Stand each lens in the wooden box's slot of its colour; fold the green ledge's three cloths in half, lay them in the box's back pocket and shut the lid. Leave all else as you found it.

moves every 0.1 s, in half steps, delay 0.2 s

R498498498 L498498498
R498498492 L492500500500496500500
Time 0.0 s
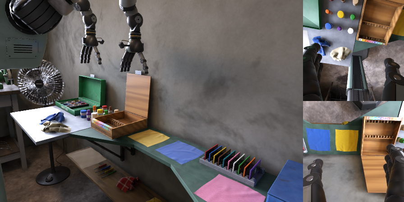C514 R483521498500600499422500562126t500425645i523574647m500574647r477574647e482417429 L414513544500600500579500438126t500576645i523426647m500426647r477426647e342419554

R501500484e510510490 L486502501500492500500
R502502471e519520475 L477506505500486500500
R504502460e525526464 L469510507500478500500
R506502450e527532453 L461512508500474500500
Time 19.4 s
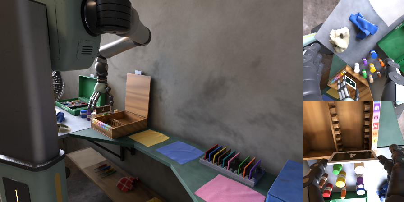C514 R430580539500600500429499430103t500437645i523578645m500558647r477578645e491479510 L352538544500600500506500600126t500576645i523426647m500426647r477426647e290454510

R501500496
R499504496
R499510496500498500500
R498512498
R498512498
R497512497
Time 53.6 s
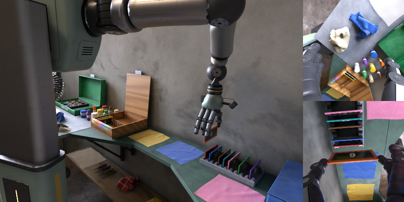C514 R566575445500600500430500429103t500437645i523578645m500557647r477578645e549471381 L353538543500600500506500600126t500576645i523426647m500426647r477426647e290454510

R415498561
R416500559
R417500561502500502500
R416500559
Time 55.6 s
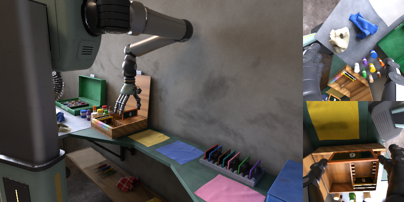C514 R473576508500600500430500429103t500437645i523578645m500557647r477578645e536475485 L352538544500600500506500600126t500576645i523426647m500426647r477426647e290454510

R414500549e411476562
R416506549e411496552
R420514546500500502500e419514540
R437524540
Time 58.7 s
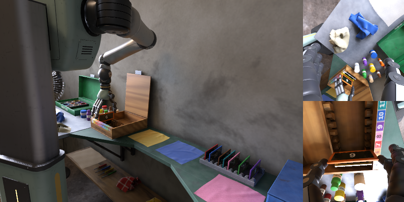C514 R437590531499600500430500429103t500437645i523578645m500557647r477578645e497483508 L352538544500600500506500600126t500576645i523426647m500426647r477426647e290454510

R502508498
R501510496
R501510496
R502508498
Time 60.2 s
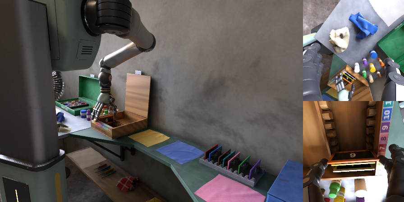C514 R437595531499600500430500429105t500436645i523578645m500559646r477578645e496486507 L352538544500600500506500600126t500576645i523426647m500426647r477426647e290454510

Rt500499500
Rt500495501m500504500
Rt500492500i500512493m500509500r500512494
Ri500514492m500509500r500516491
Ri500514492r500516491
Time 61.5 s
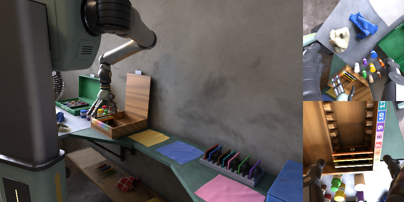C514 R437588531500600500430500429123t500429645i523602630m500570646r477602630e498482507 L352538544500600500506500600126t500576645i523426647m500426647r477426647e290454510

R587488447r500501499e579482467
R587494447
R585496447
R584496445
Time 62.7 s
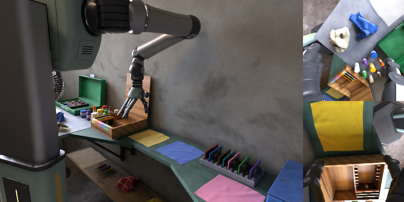C514 R488580499500600500430500429123t500429645i523602629m500570646r477601630e546471473 L352538544500600500506500600126t500576645i523426647m500426647r477426647e290454509

R588496444e542492389
R584496445e532502383
R584498445e523510378
R586500445e512508383
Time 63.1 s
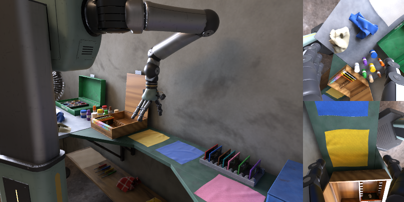C514 R507579488500600500430500429123t500429645i523602629m500570646r477601630e557470448 L353538544500600500506500600126t500576645i523426647m500426647r477426647e290454509

R588498444
R585498447
R584500445500502498500
R586502445
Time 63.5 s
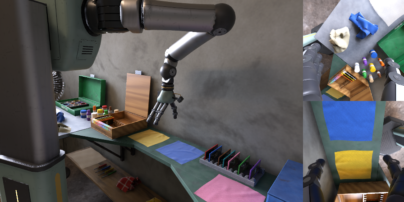C514 R526579476499600500430500429123t500429645i523602629m500570646r477601630e560472421 L353538543500600500506500600126t500576645i523426647m500426647r477426647e290454510

R586502445500500498500
R582502446
R582502444
R582504446e479510449
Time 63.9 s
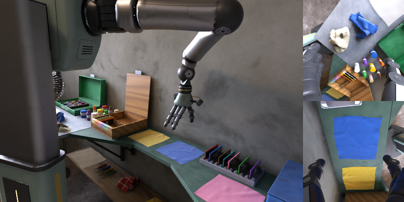C514 R545579464500600500429500429123t500429645i523602629m500570646r477601630e557474400 L353538543500600500506500600126t500576645i523426647m500426647r477426647e290454510

R582512446e484508465
R577522449e489506478
R555536460
R533546473
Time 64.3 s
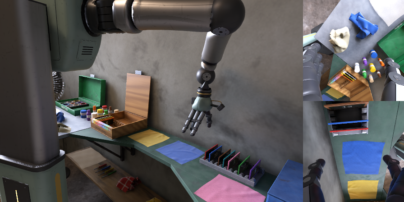C514 R563581453500600500430500429123t500429645i523602629m500570646r477601630e552475388 L353538543500600500506500600126t500576645i523426647m500426647r477426647e290454510

R517542484
R509528492
R501512496
hold
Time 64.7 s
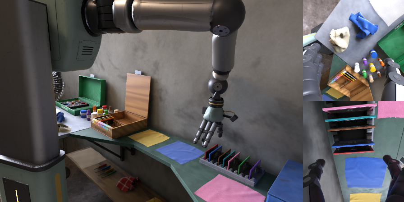C514 R572590446500600500430500429123t500429645i523602629m500570646r477601630e553475389 L353538543500600500506500600126t500576645i523426647m500426647r477426647e290454510

hold
hold
hold
hold
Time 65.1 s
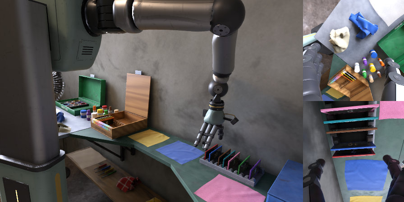C514 R573592446500600500430500429123t500429645i523602629m500570646r477601630e553475390 L353538543500600500506500600126t500576645i523426647m500426647r477426647e290454510

R498498500
R496498501
hold
hold
R498498498
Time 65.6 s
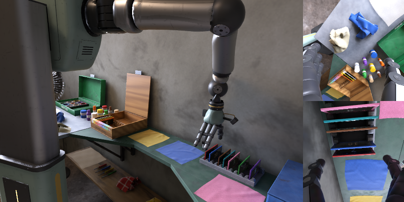C514 R572592446500600500430500429123t500429645i523602629m500570646r477601630e553475390 L353538543500600500506500600126t500576645i523426647m500426647r477426647e290454510

hold
R498502498
R498506498
R497510497
R497516497498500500500
R498522498e512494526
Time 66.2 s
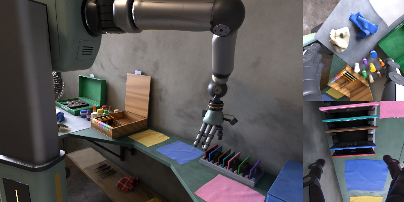C514 R572593446500600500430500429123t500429645i523602629m500570646r477601630e553475390 L353538543500600500506500600126t500576645i523426647m500426647r477426647e290454510

R498522498e511494524
R498518498e505498515
R500512498e504500511
R498506500
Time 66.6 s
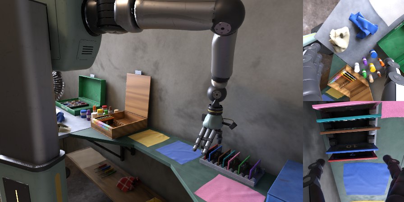C514 R572598446500600499430499429123t500429645i523602629m500570646r477601630e555474394 L353538544500600500506500600126t500576645i523426647m500426647r477426647e290454510

R498502498
hold
hold
hold
Rt500503500m500495501
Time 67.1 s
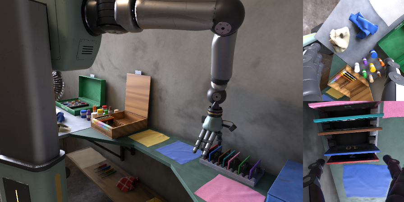C514 R572599446500600499430500429123t500429645i523602629m500570646r477601630e555474396 L353538543500600500506500600126t500576645i523426647m500426647r477426647e290454510

Rt500506500m500492501
Rt500509500m500489501
Rt500510500m500490500
Rt500508500m500496500
Rt500500501m500499500
Ri500498502m500492502r500500499
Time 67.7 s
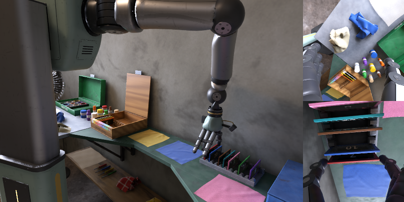C514 R572599446500600499430500429106t500437645i523602629m500560647r477601630e555474396 L353538543500600500506500600126t500576645i523426647m500426647r477426647e290454510

Rt500502502i500495504m500486502r500497503
Rt500506502i500494505m500485502r500494505
Rt500509501i500494505m500486500r500493505
Rt500511501i500494505r500493505
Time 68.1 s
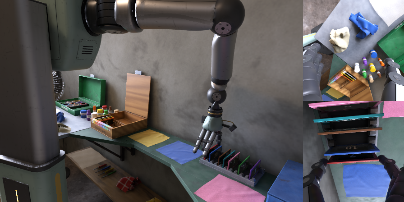C514 R572599446500600499430500429105t500436646i523601631m500558647r477599632e555474396 L353538543500600500506500600126t500576645i523426647m500426647r477426647e290454510

Ri500493505r500493505
Ri500493505m500487501r500493504
Rt500509501i500493504m500486501r500493504
Ri500493504
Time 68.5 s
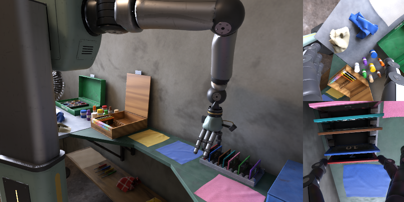C514 R572599446500600499430500429103t500437646i523594636m500557647r477591638e555474396 L353538543500600500506500600126t500576645i523426647m500426647r477426647e290454510

Ri500493504r500494503
Ri500493504r500494503
Ri500493504
Rr500496502
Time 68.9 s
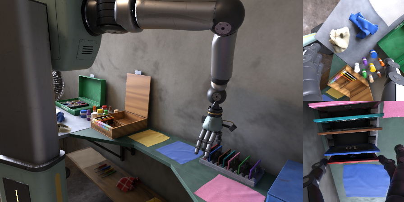C514 R572599446500600499430500429103t500437645i523585641m500558647r477584642e555474396 L353538543500600500506500600126t500576645i523426647m500426647r477426647e290454510

R498492498
R498484498
R498478498
R500472498
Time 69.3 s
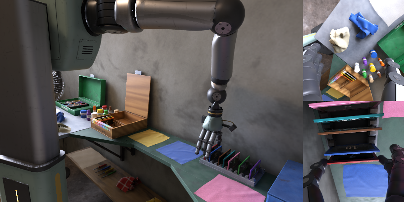C514 R572599446500600499429500429103t500437645i523579645m500558647r477579645e555474396 L353538544500600500506500600126t500576645i523426647m500426647r477426647e290454510

R500464498
R498460498
R500460498
R500460500
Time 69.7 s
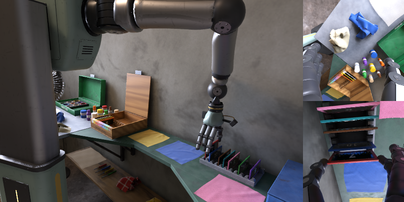C514 R572593446500600500429500429103t500437645i523578645m500558647r477578645e554473392 L353538543500600500506500600126t500576645i523426647m500426647r477426647e290454510

R494448501
R487436505
R462446522502500500500
R433466543
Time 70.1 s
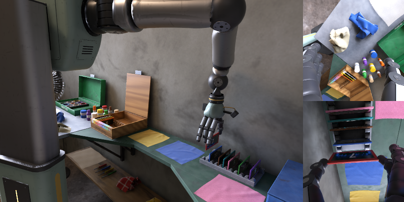C514 R572583446500600500430500429103t500437645i523578645m500558647r477578645e552472387 L353538543500600500506500600126t500576645i523426647m500426647r477426647e290454510

R417484552
R414496555
R414500555
R412500556500500502500
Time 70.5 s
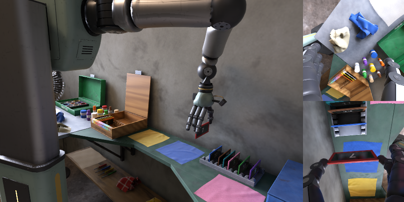C514 R559575454501600501430501429103t500437645i523578645m500558647r477578645e552472388 L353538543500600500506500600126t500576645i523426647m500426647r477426647e290454510

R411498554
R413498551
R411500554
R409500554e516506603
